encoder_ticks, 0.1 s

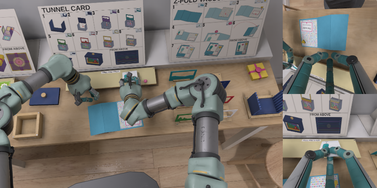R joints 84 27 -123 108 40 -92 -93, 608 -149 98, 82 -9 -56, -38 -83 -42, 0, tips 0 -8 147, 7 3 146, -7 5 147. L joints 88 12 -113 60 144 -77 -2, 564 23 96, -19 -29 -94, -49 86 -17, 9, tips 0 13 147, 11 -7 147, -10 -6 147. Torso joints 414. Base. Camera 127 -97 1081, 38 -8 -92, -21 -98 0
2999,2352,653,3281,2507,1000,984,0,0,-8,147,7,3,146,-7,5,147,3050,2180,767,2731,3682,1168,2028,9,0,13,147,11,-7,147,-10,-6,147,414,0,0,2048

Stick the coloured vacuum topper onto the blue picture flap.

2997,2329,674,3349,2558,892,1031,0,0,-3,145,2,1,144,-1,0,144,3014,2148,806,2615,3690,1107,1997,9,0,13,147,11,-6,147,-10,-6,147,414,0,0,2048
